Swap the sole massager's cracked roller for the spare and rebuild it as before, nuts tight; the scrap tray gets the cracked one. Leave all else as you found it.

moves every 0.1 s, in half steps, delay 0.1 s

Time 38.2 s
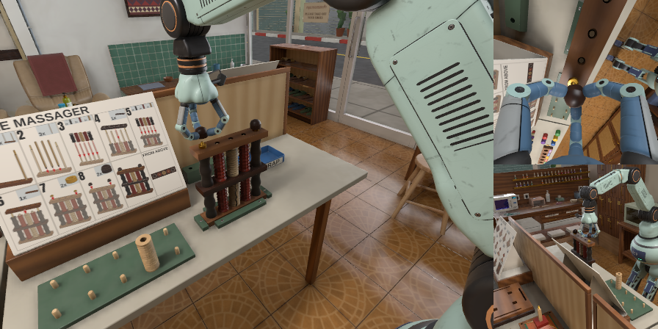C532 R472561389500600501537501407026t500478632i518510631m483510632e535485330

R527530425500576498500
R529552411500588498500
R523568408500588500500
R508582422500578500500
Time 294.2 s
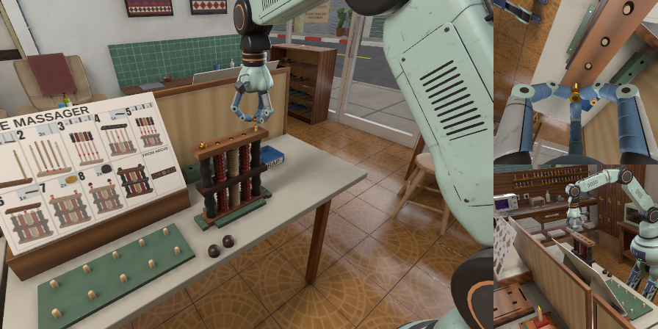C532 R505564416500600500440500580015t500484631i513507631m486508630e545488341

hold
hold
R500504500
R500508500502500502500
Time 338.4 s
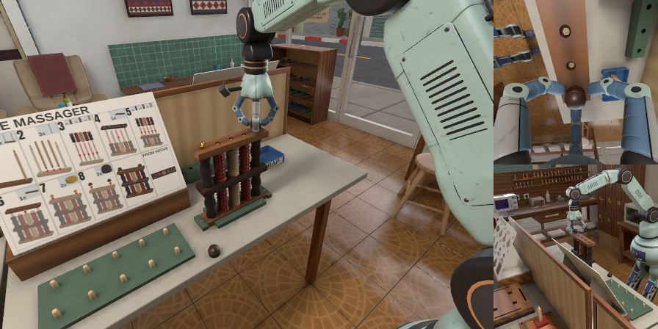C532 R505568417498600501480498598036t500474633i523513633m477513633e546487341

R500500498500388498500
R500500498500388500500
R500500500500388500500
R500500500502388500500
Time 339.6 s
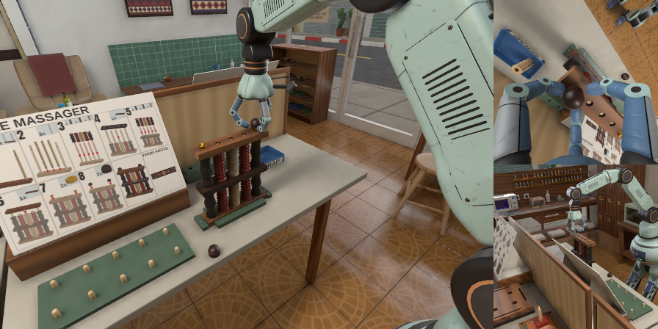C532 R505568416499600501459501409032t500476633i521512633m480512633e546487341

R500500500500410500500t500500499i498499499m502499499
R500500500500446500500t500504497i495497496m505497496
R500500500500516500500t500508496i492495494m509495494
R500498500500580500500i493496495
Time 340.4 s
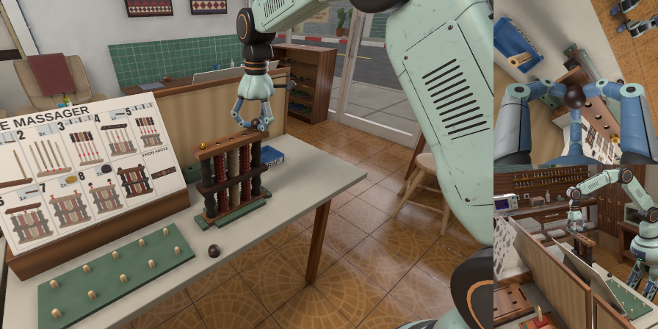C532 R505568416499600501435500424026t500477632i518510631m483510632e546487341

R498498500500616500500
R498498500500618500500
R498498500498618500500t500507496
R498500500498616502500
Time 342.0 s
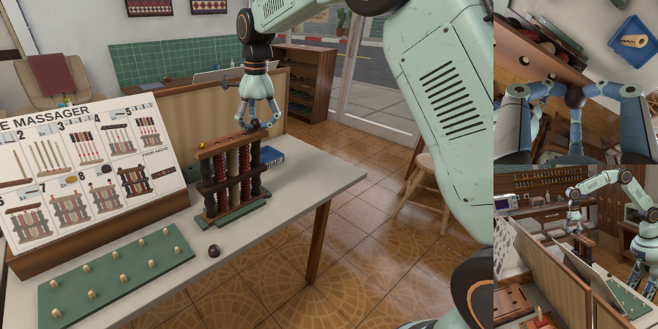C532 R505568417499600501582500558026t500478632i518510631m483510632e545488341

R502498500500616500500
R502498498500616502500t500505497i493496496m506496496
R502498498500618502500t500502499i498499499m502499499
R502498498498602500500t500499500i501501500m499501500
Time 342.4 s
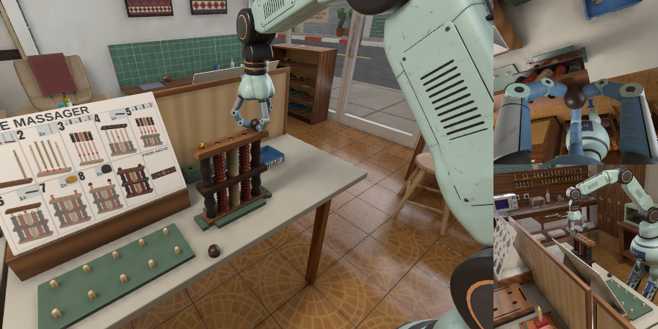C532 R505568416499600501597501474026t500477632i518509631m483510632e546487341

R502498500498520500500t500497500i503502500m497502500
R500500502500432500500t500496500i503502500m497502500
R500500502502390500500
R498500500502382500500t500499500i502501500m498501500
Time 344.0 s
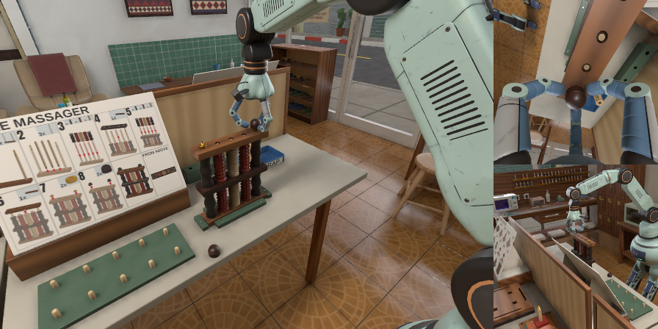C532 R505568416499600502434498575037t500474632i523513633m477513632e546487341

R500500498500382498500
R502500500502382498500
R502500498502382500500
R502500498500384500500
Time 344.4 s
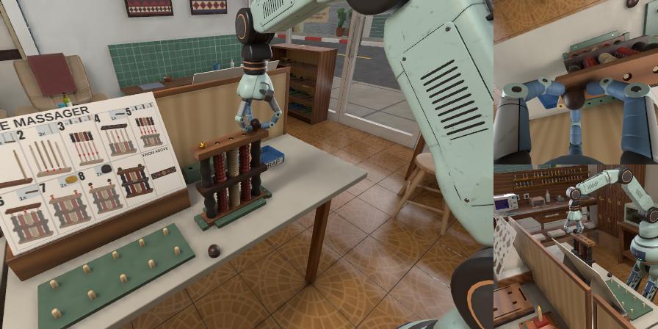C532 R505568416499600501400499507037t500474632i523513633m477513632e545487341

R502500500500384500500
R502500500502384500500
R502500500502384500500
R500500500502384500500t500505500i495498500m504498500
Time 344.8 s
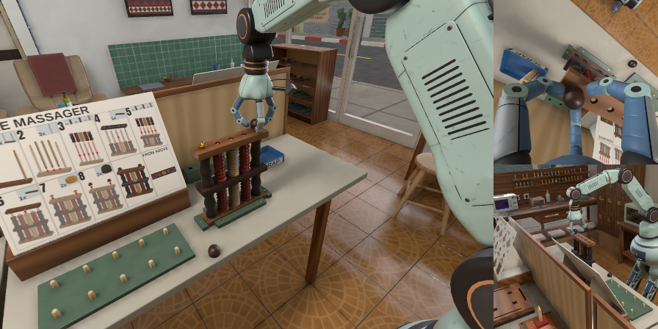C532 R505568416499600501431500428037t500474632i523513633m477513632e546487341

R500500500502384498500
R502500500500390498500t500505500i495498500m504498500
R502500500500434500500t500498500i497498500m504497500
R500500500500478500500t500500499i499499499m501499499
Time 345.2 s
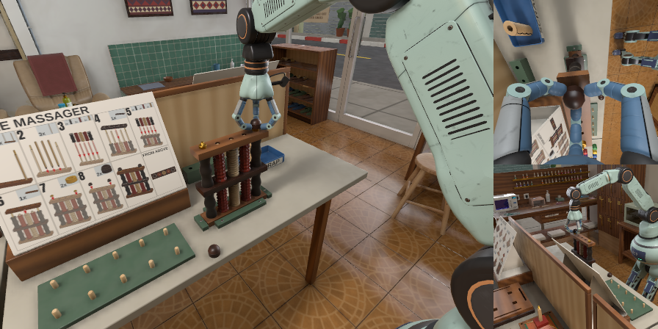C532 R505568416499600501509501400029t500477633i518511633m480512632e546487341

R500500498500496500500t500503498i495497497m505497497
Rt500507496i494496495m507497495
R500500500t500506497m506497496
R500498500500508500500t500508496i492495495m509496495
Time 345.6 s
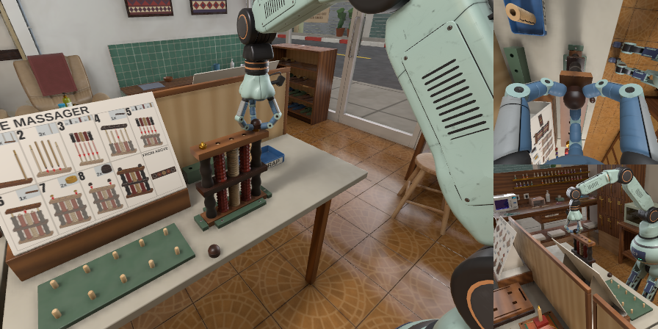C532 R505568416499600501519501402026t500477632i517510632m482510631e546487341

R498498500500548500500t500512495i487492492m514493492
R498498498500592500500t500513493i484491490m516491490
R498498498500614500500t500514492i482491487m516489488
R498500498500616500500t500515491i480490485m518488486
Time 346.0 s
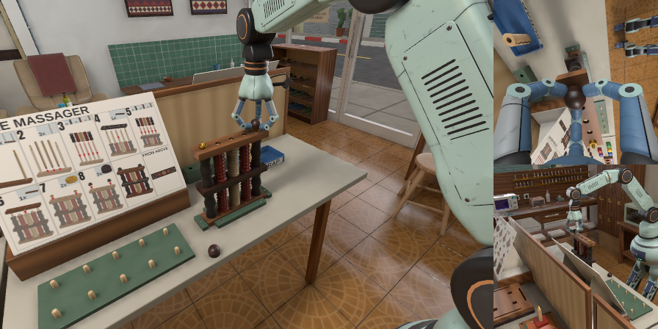C532 R505568416499600501474501403025t500478632i518509632m483511632e546487341

R498500498498618502500t500516489i479489483m519487484
R498500498498616502500
R498500500498618500500t500516490i479490484m518488485
R498500500498616500500
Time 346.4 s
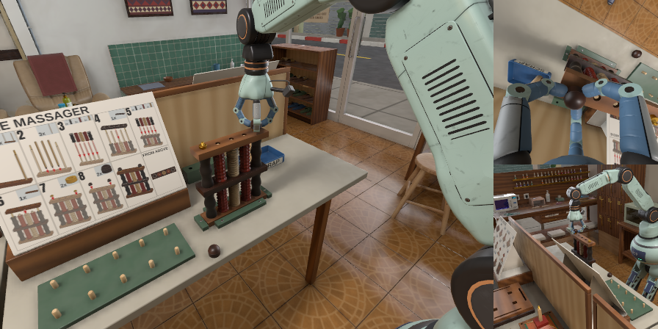C532 R505568416499600501409499459025t500478632i517509632m483511632e546487341

R498500500500616500500t500515491i480490485m518488486
R498500500500616500500
R498500500498616500500
R498500502498616502500i481491486m517488487
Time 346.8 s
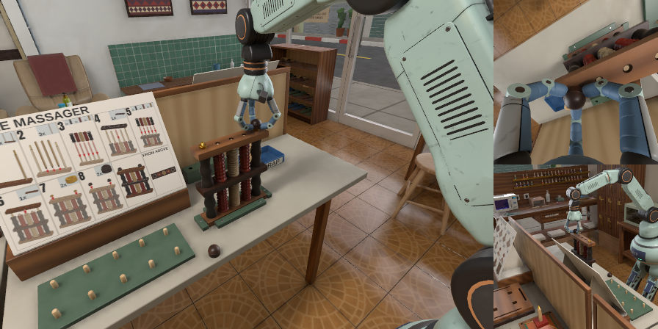C532 R505568416499600501410499543025t500478632i517509632m483511632e545488341

R500500502500618502500
R502500500500618500500
R500500500498618500500t500514491m516488487
R500500500498616500500t500513492i482491487
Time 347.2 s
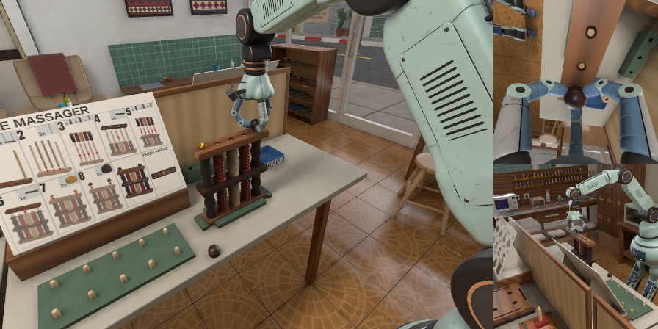C532 R505568417499600501476499597025t500478632i517509632m483511632e545488341

R502500500500618500500m516488488
R502500500500618500500m515488488
R502500500500614502500
R502500500500616502500
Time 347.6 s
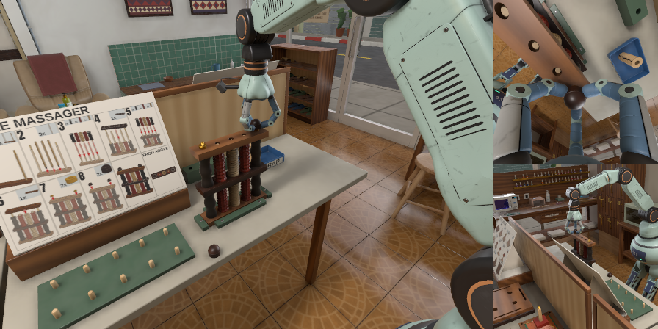C532 R505568417499600501559500580025t500478632i517509632m483511632e545488342

R502500498498616500500
R502500498498618500500
R502500498500616500500
R502500498500618500500t500510494i486494491m512491491
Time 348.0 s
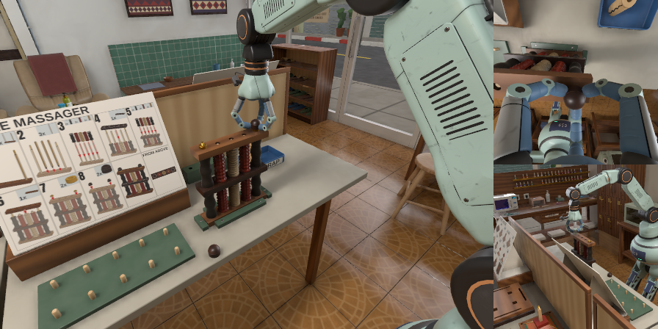C532 R505568417499600501600501506025t500478632i517509632m483511632e546488341

R502500498500616502500t500503498i495498497m504497497
R500500498500600502500t500499500i501500500m499500500
R500500500498522500500t500497500i503502500m497502500
R500500500500436498500t500495500i504503500m496502500
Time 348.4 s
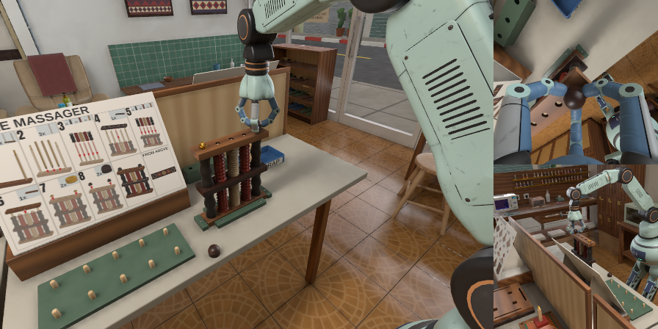C532 R505568416499600501581502442029t500476633i519509632m481512632e546487341

R500500502502396500500
R500498502500388500500
R500500502500388500500t500501500i502501500
R498500502502388500500t500501500i501501500m499500500
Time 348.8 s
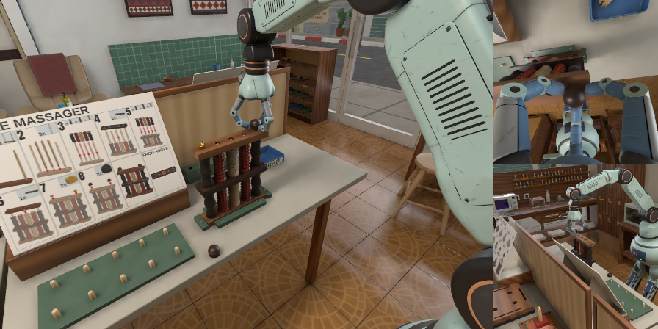C532 R505568417499600501598501518036t500473633i522512632m478513632e546488341

R498500500502386500500
R498500500500386500500i501501500
R498500500500388500500
R498500500500388500500
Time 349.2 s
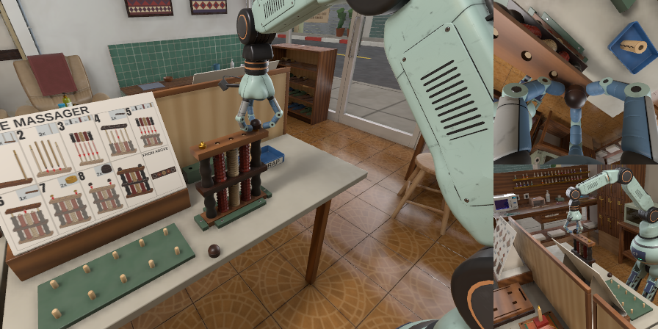C532 R505568417499600501560500580036t500473632i523513632m478513632e546488341

R498500498502390500500
R498500498502388500500
R498500498500388500500
R498500500500386498500
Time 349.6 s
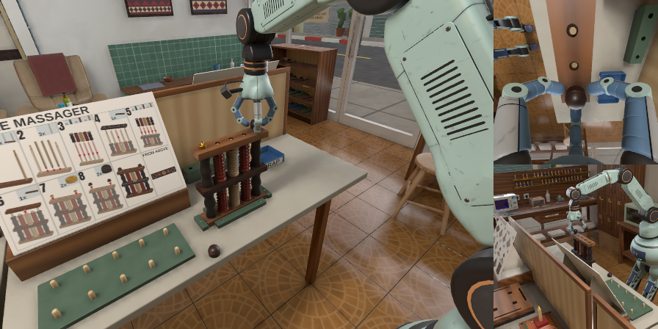C532 R505568416499600501481498598037t500473632i523513632m478513632e546488341

R500500500502388500500
R500500498502388500500m499500500
R502500498500388500500
R500500498500388498500
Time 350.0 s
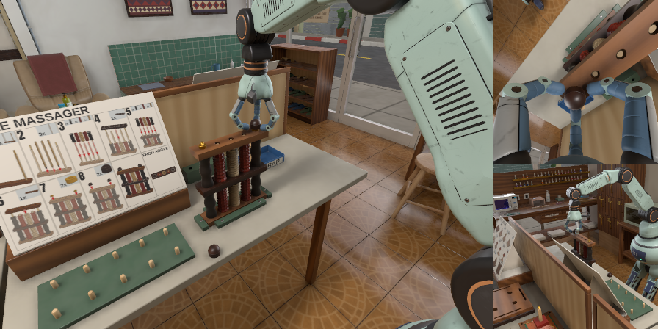C532 R504568416499600501414498551037t500473632i523513632m477513632e545487341

R500500500502388500500
R500500498502388500500
R502500498502388500500
R502500498500388500500
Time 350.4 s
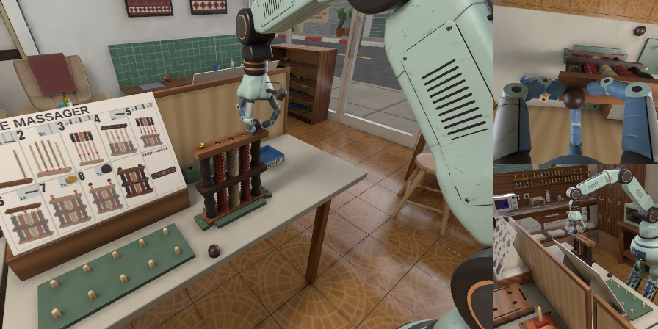C532 R505568416499600501405499470037t500473632i523513632m477513632e546487341

R502500500500386498500
R502500502502388498500t500505500i496498500m504498500
R502500500502388500500
R502500500500394500500i496498500
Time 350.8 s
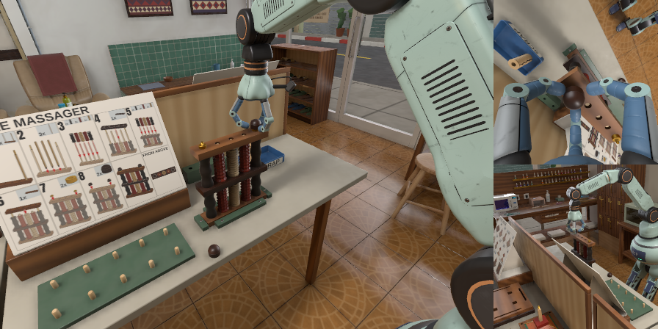C532 R505568416499600501460501409033t500475633i522512632m478512632e546487341

R502500500500412500500t500498500i496498501m504498501
R500500500502444500500t500502498i496498498m504498498
R498500498500514500500t500510494i488493492m512493492
R498500498500580500500t500516490i482489484m519489484
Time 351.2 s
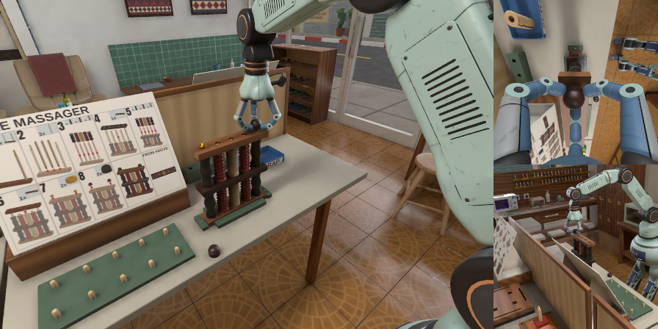C532 R505568416499600501510501401027t500476632i517510632m481510632e546487341

R498500500500610500500t500513493i484492489m515491489
R500498498500616500500t500514492i483491487m516489488
R500498498498618502500t500516490i481490485m518488485
R498498500498618502500i480489484m519487484
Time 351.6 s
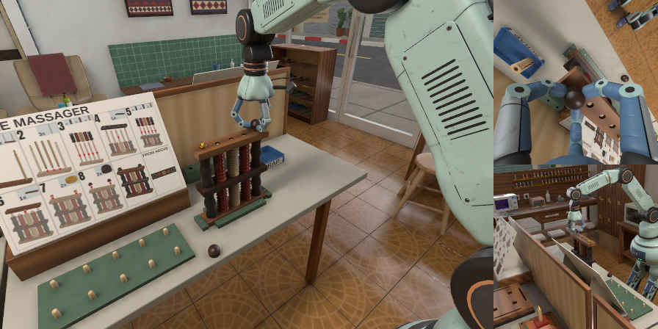C532 R505569416499600502427500432025t500478632i517509631m483511631e546487341

R498498500498616500500t500516490
R498498500498618500500
R498498500498616502500
R500498500498616502500
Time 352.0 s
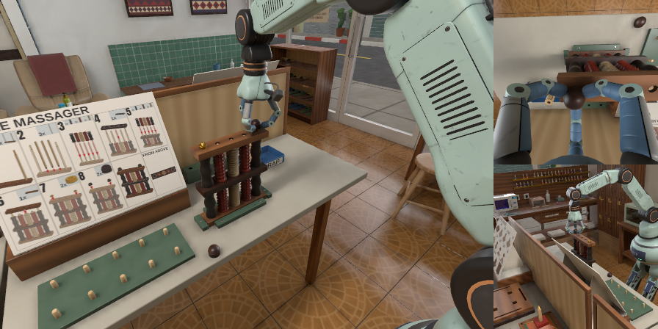C532 R505569416499600501400499502025t500478632i517510631m483511631e545487341

R500500502498616500500
R500500502500616500500
R500500502500616502500
R500498502500618502500
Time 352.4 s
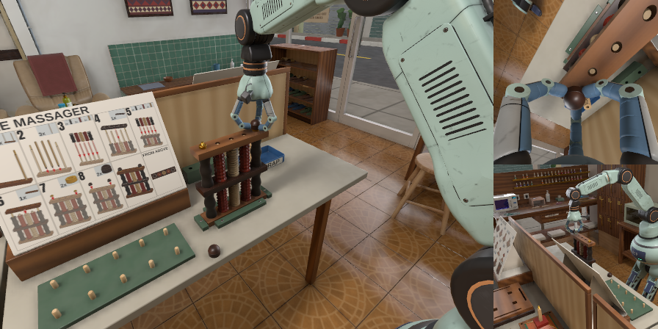C532 R505569416499600501437499578025t500478632i517510631m483511631e545488341

R500498502498616500500
R502500500500616502500
R502498500500618502500
R502498500500616500500
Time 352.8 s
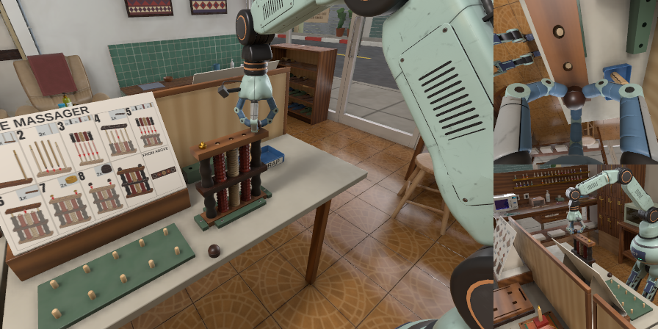C532 R505569417499600501519499598025t500478632i517510631m483511631e545488342

R502500500500618500500
R502500500500616500500
R502498498500616502500
R502498498500618500500
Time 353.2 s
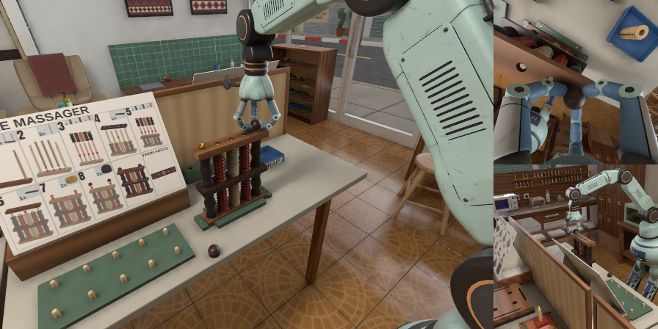C532 R505569417499600501588500548025t500478632i517509631m483511631e545488342

R502500498500616500500
R500500498500616500500i480489484m517487484
R502498498498618500500
R502498498498608500500i479492485m516485485
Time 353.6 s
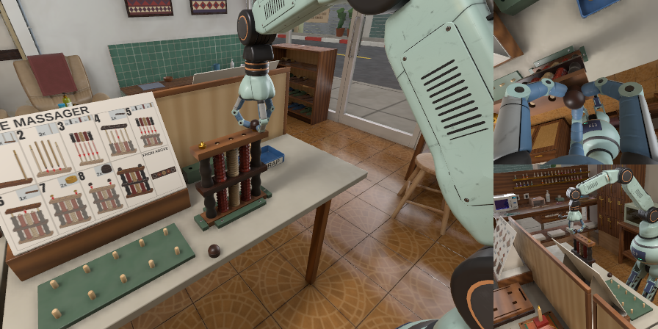C532 R505569416499600501589501454025t500478632i519506631m485513631e546488341

R500500498500570500500
Rt500515490i478495485m514483485
R500498500500506500500t500515491i477496486m512482486
R500500500500498500500
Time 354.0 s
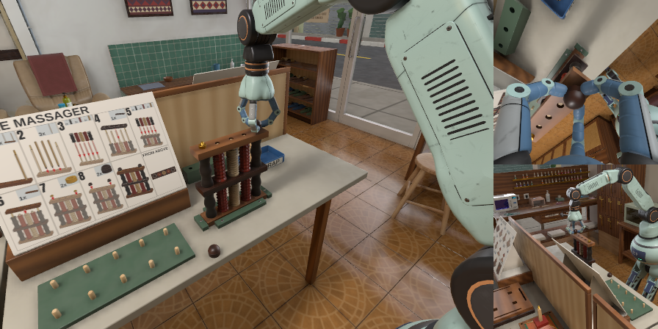C532 R505569416499600501571502430026t500478632i520505631m486514631e546487341

Ri477497485m512481485
hold
Ri477497485m512480485
hold
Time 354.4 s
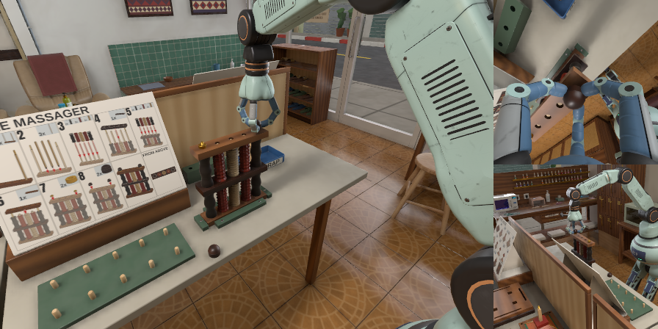C532 R505569416499600501572502431025t500478632i518507631m486513631e546487341

Rt500508496i489497494m508490493
Rt500500499i500499500m501500500
Rt500498500i502500500m498501500
Rt500496500i504502500m496502500
Rt500496500i504502500m495502500
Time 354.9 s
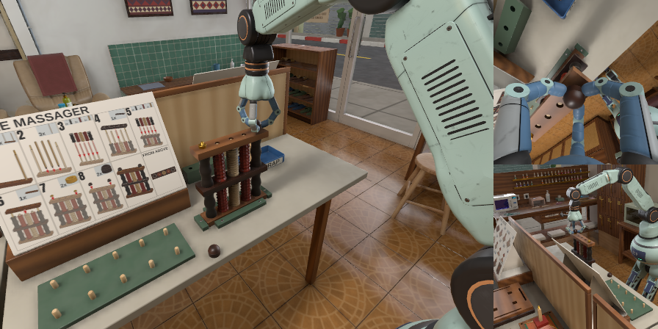C532 R505569416499600501572502431028t500476632i520507632m485514631e546487341

hold
Rt500499500i502503501m496500501
Rm496499501
Ri500503500
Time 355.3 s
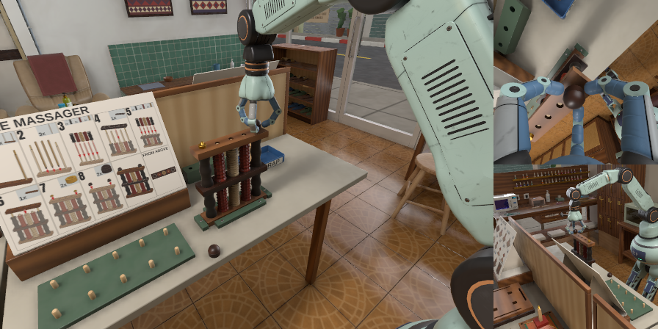C532 R505569416499600501572502430036t500472632i523510632m481515631e546487341

Ri500502500
Ri500502500m498499500
hold
hold
R500470500
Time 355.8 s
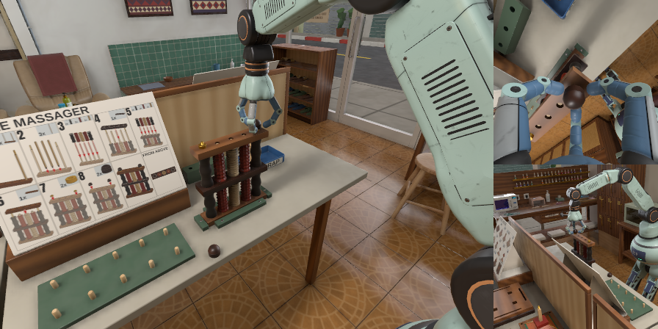C532 R505569416499600501572502430038t500472632i523513632m477514632e546487341

R500444498500496500500
R501440492500474500500
R499452480500448500500
R497474464500430500500
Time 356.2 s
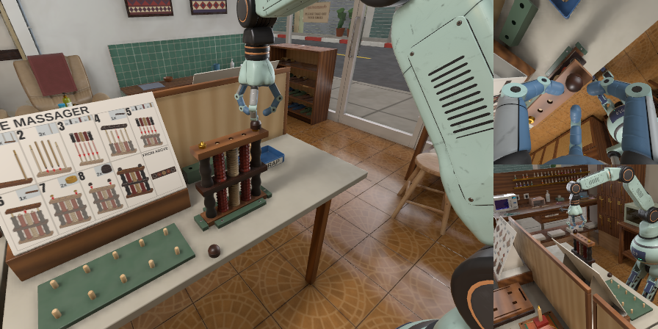C532 R505558414499600501584502445038t500472632i523513632m477514632e547485338

R496494448500420500500
R496510436500410498500
R495524428500402498500
R496538420500400500500
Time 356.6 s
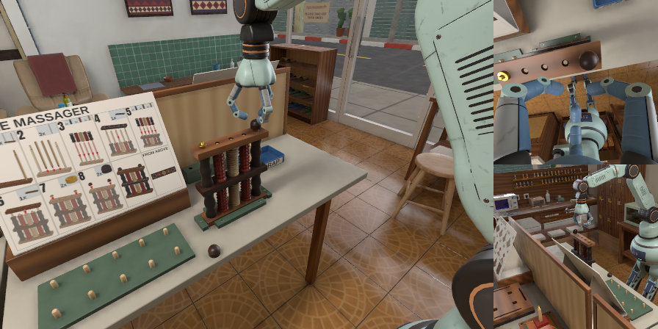C532 R504558403499600501600501500038t500472632i523513632m476514632e549480331

R493546414500402500500
R489550413500400500500
R484552418498400500500
R474556423498400500500
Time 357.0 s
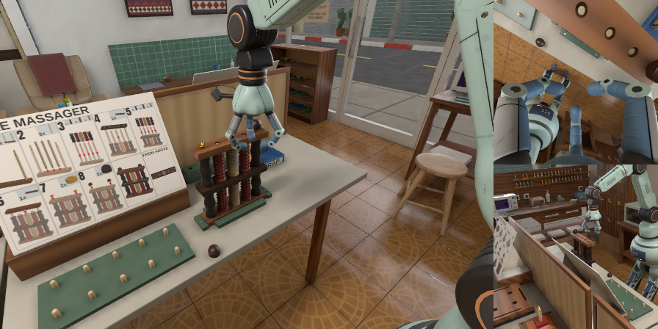C532 R502569384499600501573500569038t500472632i523513632m476514632e552475321

R465560430500402500500
R454566438500402500500
R443570444498400500500
R435572455498402500500
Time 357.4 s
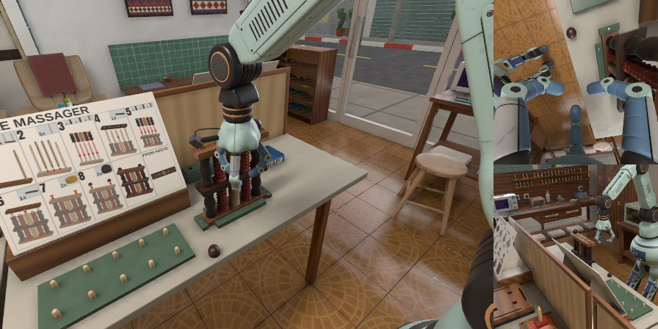C532 R492584368500600501497499600038t500472632i523513632m476514632e546476319

R434576465498402500500
R441580472498400500500
R452584479500400500500
R465592485500400502500
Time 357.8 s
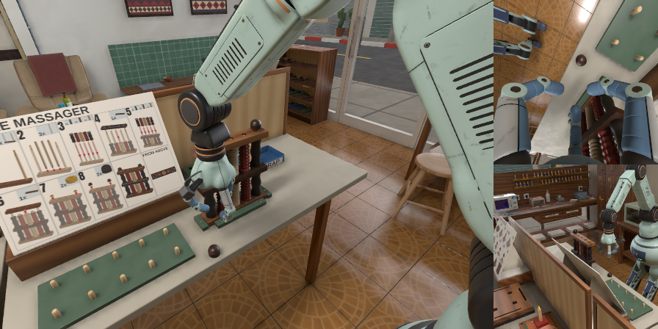C532 R480599362501600500437500578038t500472632i523513632m476514632e536481323

R476594487498406502500
R489578494498436502500
R498556498500466502500
R502528500500486500500
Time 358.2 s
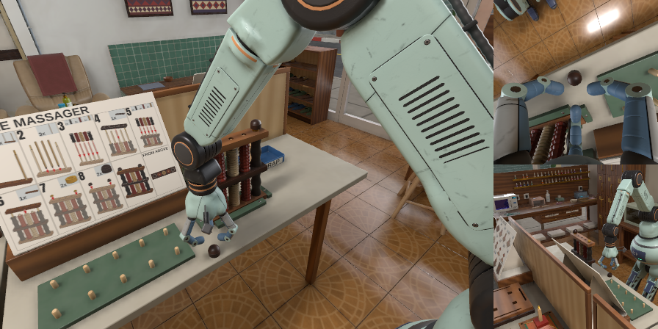C532 R476618360500600500405500530038t500472632i523513632m476514632e525491328

R502508500500496500500
R500500500
hold
hold
R500520500
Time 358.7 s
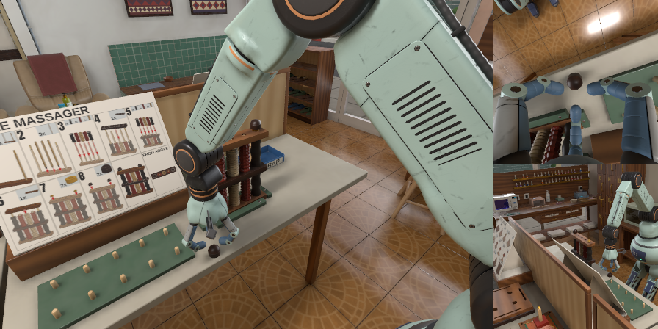C532 R476620360500600500404500527038t500472632i523513632m476514632e524492329

R500538500
R500542502
R500534502
R502528500
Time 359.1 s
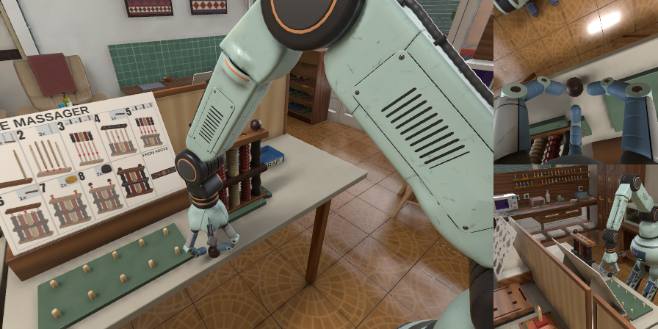C532 R476626360500600500404500527038t500472632i523513632m476514632e521496331

R502522500
R500514500
hold
hold
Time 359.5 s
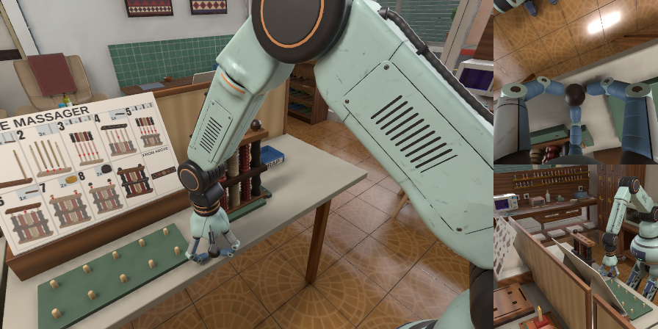C532 R476631361500600500404500527038t500472632i523513632m476514632e519499333

Rt500505500i496498500m504498500
hold
Rt500505500i496498500
R500502500t500503500i496498500m504498500
Rt500503500
